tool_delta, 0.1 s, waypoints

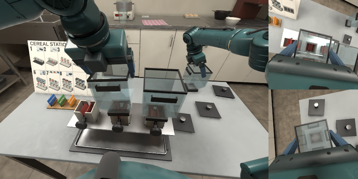R 367 345 551, 50 87 0, 0 0 -100, 102. L -60 179 265, 11 90 41, 99 -9 -7, 100. Base. Camera 485, 0 67 74, 100 0 0

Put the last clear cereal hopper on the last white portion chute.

R500500500500501500492 L491506503505506503495 B500500500
